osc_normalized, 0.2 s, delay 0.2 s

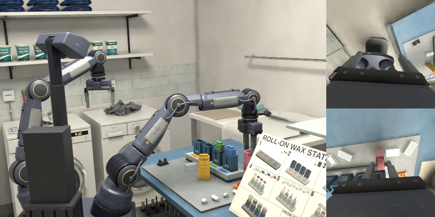R 221 -727 129, 0 0 -100, -89 -46 0, 36. L 373 -55 311, 0 0 -100, 0 -100 0, 110. Base. Camera -1294 -471 622, 98 7 -20, 6 -100 -4

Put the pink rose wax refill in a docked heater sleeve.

[-0.001, 0.000, -0.026, 0.000, 0.000, 0.000, 0.63, 0.000, 0.000, 0.000, 0.000, 0.000, 0.000, -1.00, 0.000, 0.000, 0.000]
